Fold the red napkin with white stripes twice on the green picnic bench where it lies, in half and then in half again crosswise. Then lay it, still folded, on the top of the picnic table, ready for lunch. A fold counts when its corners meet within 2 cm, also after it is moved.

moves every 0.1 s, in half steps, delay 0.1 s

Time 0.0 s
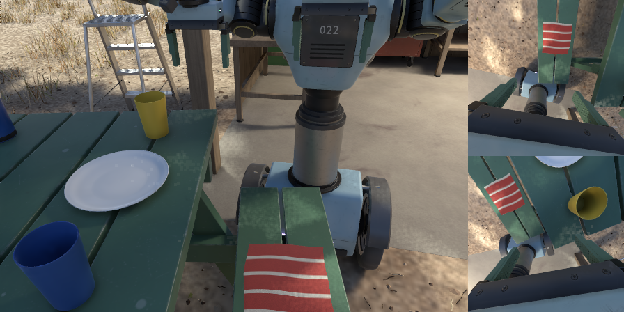C534 R481559431499600500404499527110e436518488 L548551404501600500404501527110e621509397

hold
L499502498
L497508495
L491518487501500502500e496520491
L485530478500500504500e490534485
L480542469500498504500e488546481
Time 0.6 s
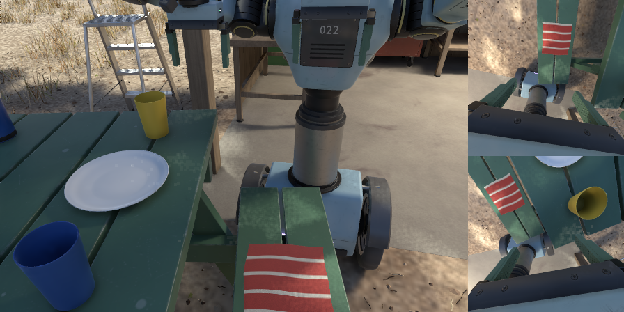C534 R481559431499600500404499527110e436518488 L546554402500600500404500527110e620513396

L475554463500498504500e485558478
L473568458500498504500e485568478
L472580456501498506500e485584478
L473592455499496507500e488594481
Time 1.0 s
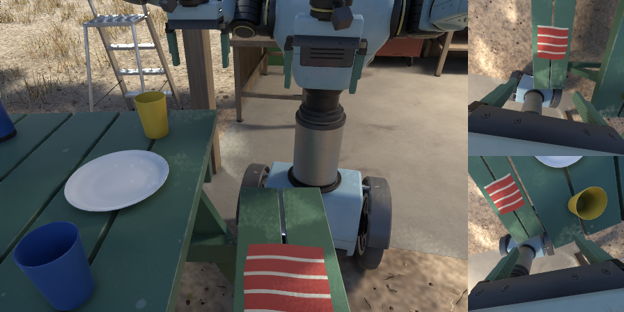C534 R481559431499600499404499527110e436518488 L541567394496600501403496526110e616528391

L477604458498494505500e485598487
L479614461499494503500e486604494
L483622466499494503500e489608501
L489626472498492501500e489612510
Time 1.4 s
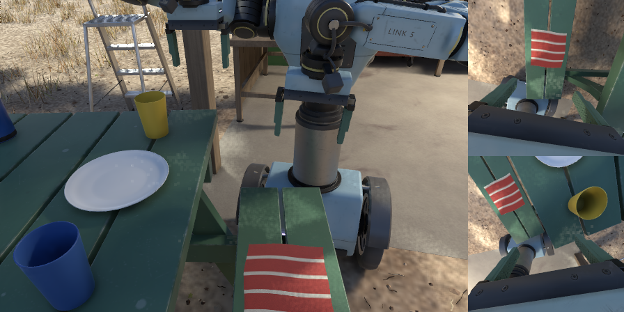C534 R481559431499600500404499527110e436518488 L535590385493600501403493522110e613550389

L496628482500492500500e491610518
L500628491499492498500e494606525
L506624499498492496500e499596530
L510616506500494496500e498586532
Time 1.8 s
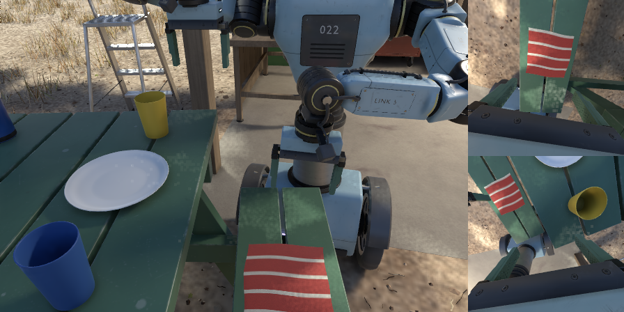C534 R481559431499600500404499527110e436518488 L535618382494600500402494516110e612573395

L512604512499494494500e499576534
L516592514499494494500e501566533
L514576515500496496500e502554530
L513560513500498496500e502542526
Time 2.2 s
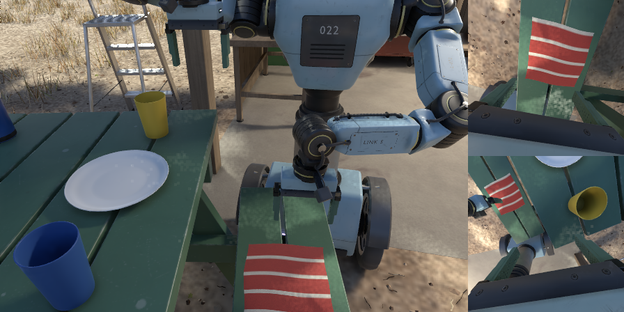C534 R481559431499600500404499527110e436518488 L538640384498600500401498512110e612588402

L510542511e501528520
L505522506499498498500e501516511
L502508504
hold
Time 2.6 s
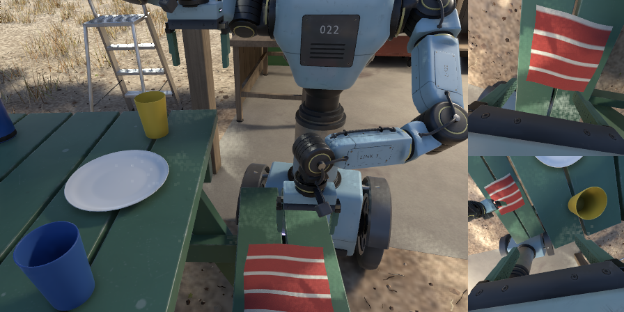C534 R481559431499600500404499527110e436518488 L539648386500600500401500510110e612592405

hold
hold
L500516500500502500485
L498544501
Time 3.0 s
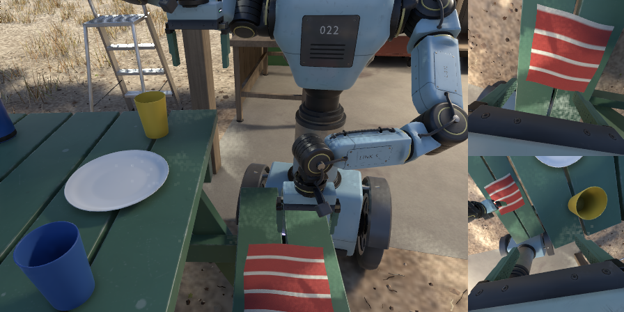C534 R481559431499600500404499527110e436518488 L539649386500600500401500511102e612593405

L496564502500500500478
L495564503500500500500
L495554503500502500484
L495546503
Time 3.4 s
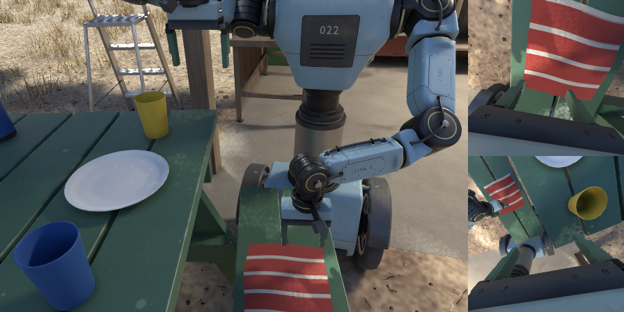C534 R481559431499600500404499527110e436518488 L538662387500600500401500512066e609597409

L496538502500500500484
L498530501
L498518501
L500512500
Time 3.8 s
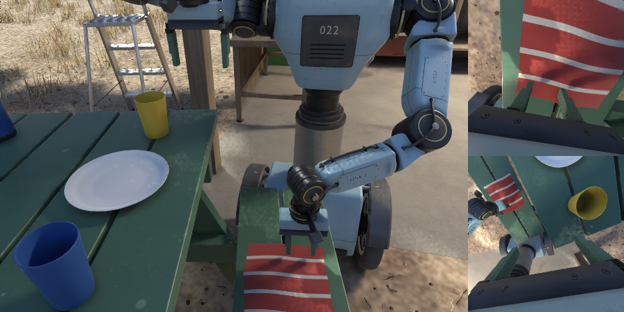C534 R481559431499600500404499527110e436518488 L537669387500600500401500512050e607598411

L502512499
L502512499
L500512500
L498512501
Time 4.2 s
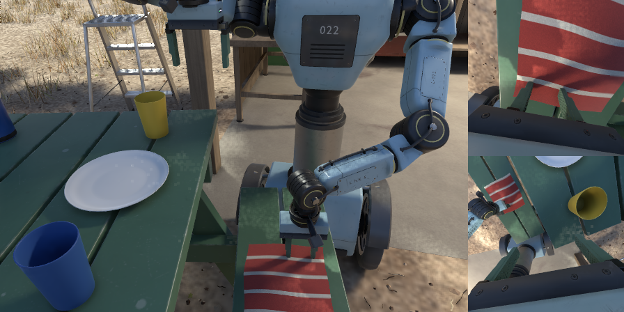C534 R481559431499600500404499527110e436518488 L538671387500600500401500512050e606599412

L500510500
L501510502
L504508509
L511508522
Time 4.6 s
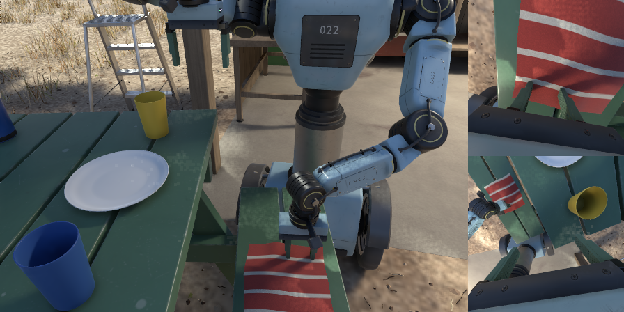C534 R481559431499600500404499527110e436518488 L538672387500600500401500512050e606599412

L518508531
L523508538500498500500
L523508542
L524508544502498499500
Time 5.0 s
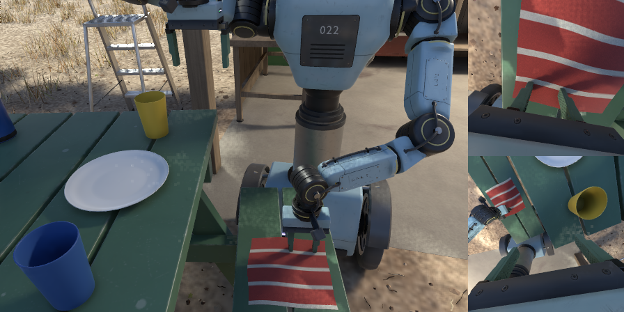C534 R481559431499600500404499527110e436518488 L541672395500600500401500511050e613603413

L525508546
L526508548502498499500
L525508546500496500500
L525508546
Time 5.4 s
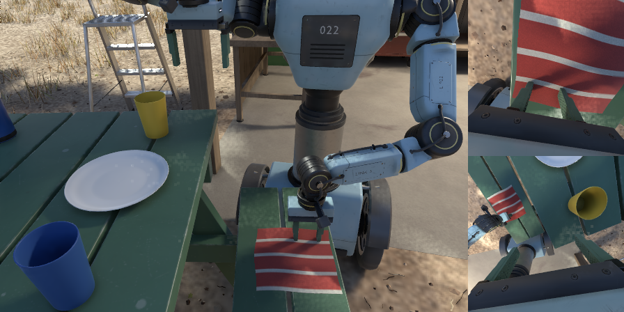C534 R481559431499600500404499527110e436518488 L546672404500600500400500509050e619606416

L525508546
L524508544502498499500
L522508540
L520508537
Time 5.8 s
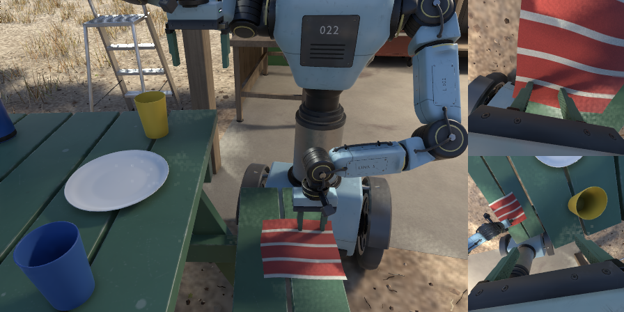C534 R481559431499600500404499527110e436518488 L550672413500600500400500508050e625609418

L516508528500498500500
L510508515
hold
L504508503
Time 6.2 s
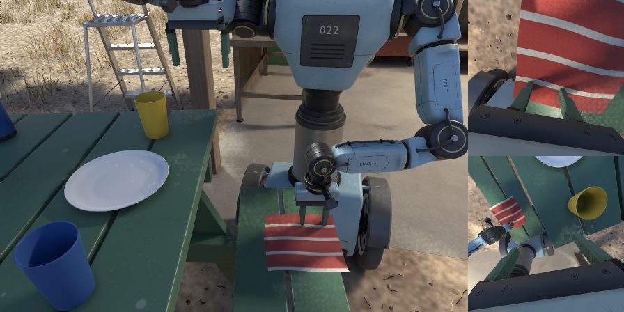C534 R481559431499600500404499527110e436518488 L552672416500600500400500508050e627610420

hold
L509494496501500506503
L519472484501500515500
L528460471503500528508
L537470462503500538500
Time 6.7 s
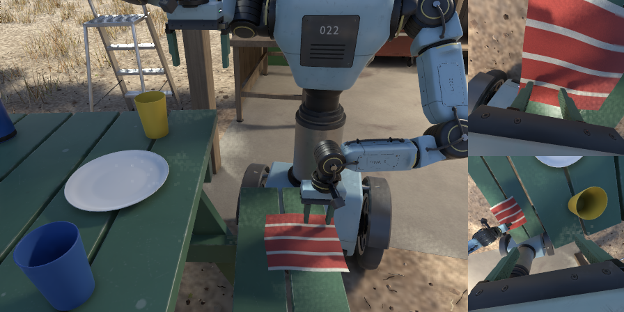C534 R481559431499600500404499527110e436518488 L555667413488599501401488508054e636608419

L541484456504500545509
L541492456503500547500
L536498460503500547500e595472525
L529500468503500547500e577474525
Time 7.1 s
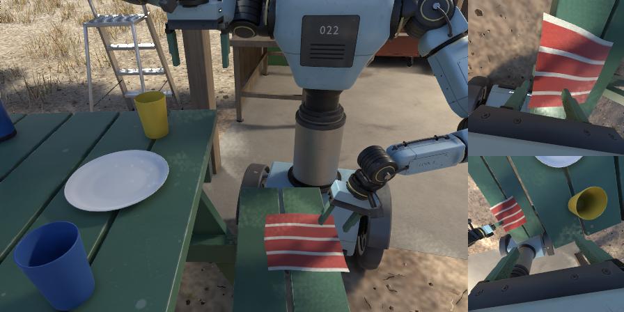C534 R481559431499600500404499527110e436518488 L564665404455589504411455507063e659603423

L517502476502500546503
L508506485502500544500
L505504491501500533500
hold
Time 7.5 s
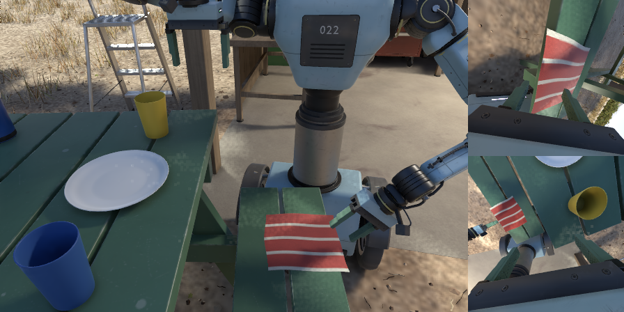C534 R481559431499600500404499527110e436518488 L567665400430572505429430505066e668601428

hold
hold
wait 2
L496518500500500500506
L493536499
